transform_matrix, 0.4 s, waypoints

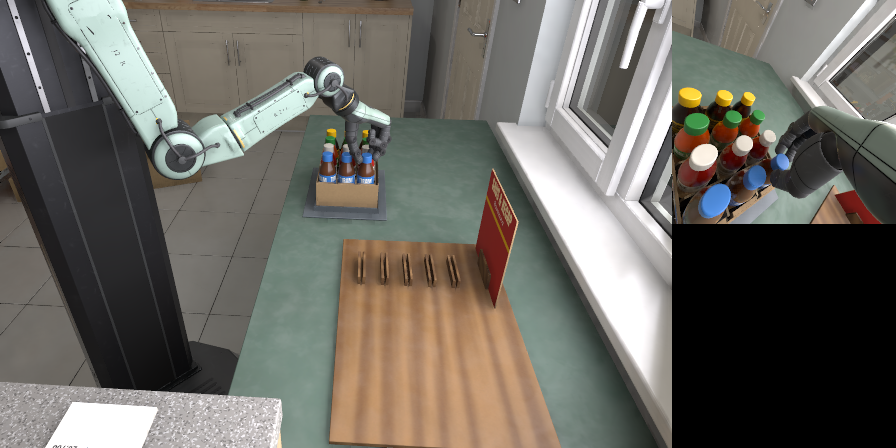R 203 567 938, 1 6 -100, 21 98 6, 24, tips 20 34 148, 31 78 150, 8 77 150, -14 51 67. Base. Camera 944 -266 1467, -59 58 -55, 70 72 1
matrix: -0.978 0.207 0.014 0.203 0.207 0.977 0.056 0.567 -0.002 0.058 -0.998 0.938; gripper: 0.024; thumb: 0.020 0.034 0.148; index: 0.031 0.078 0.150; middle: 0.008 0.077 0.150; ring: -0.014 0.051 0.067
base: 0.000 0.000 0.000

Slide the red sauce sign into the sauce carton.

matrix: -0.976 0.219 0.015 0.214 0.220 0.974 0.057 0.566 -0.002 0.059 -0.998 0.969; gripper: 0.030; thumb: 0.020 0.032 0.148; index: 0.031 0.081 0.150; middle: 0.008 0.080 0.150; ring: -0.014 0.049 0.074
